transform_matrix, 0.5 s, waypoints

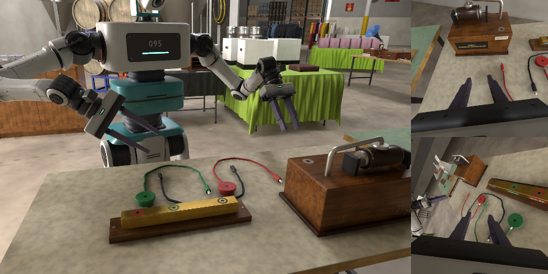R 433 -142 976, 29 76 -58, 20 -64 -74, 50. L 477 375 946, 64 -6 -77, -12 -99 -3, 47. Base. Camera 1171 -403 1280, -80 48 -35, 51 86 1
right matrix: 0.938 0.196 0.287 0.433 -0.098 -0.643 0.760 -0.142 0.333 -0.741 -0.583 0.976; gripper: 0.050
left matrix: 0.762 -0.117 0.637 0.477 -0.107 -0.993 -0.055 0.375 0.639 -0.026 -0.769 0.946; gripper: 0.047
base: 0.000 0.000 0.000

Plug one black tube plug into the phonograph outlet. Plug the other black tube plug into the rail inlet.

right matrix: 0.997 -0.073 -0.017 0.397 -0.056 -0.884 0.464 -0.122 -0.049 -0.462 -0.885 0.945; gripper: 0.045
left matrix: 0.967 -0.206 0.148 0.463 -0.210 -0.978 0.010 0.286 0.143 -0.041 -0.989 0.929; gripper: 0.044
